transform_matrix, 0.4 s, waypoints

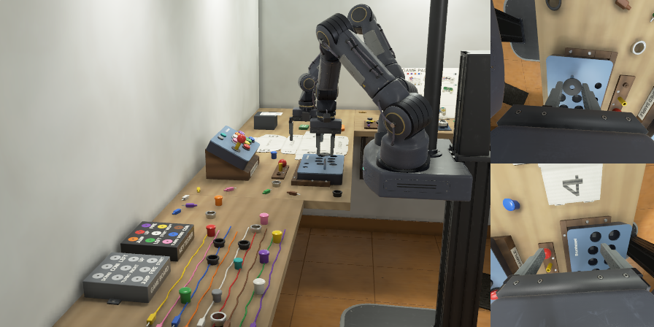R 402 -320 117, 0 1 -100, -100 0 0, 110. L 315 -132 114, 0 0 -100, 100 0 0, 37. Base. Camera 203 1849 640, 20 -94 -28, -98 -20 -2
right matrix: 0.000 -1.000 0.004 0.402 -1.000 0.000 0.006 -0.320 -0.006 -0.004 -1.000 0.117; gripper: 0.110
left matrix: 0.001 1.000 0.002 0.315 1.000 -0.001 -0.004 -0.132 -0.004 0.002 -1.000 0.114; gripper: 0.037
base: 0.000 0.000 0.000

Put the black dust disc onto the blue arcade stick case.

right matrix: 0.000 -1.000 0.004 0.402 -1.000 0.000 0.006 -0.321 -0.006 -0.004 -1.000 0.117
left matrix: 0.001 1.000 0.003 0.315 1.000 -0.001 -0.004 -0.131 -0.004 0.003 -1.000 0.101; gripper: 0.033
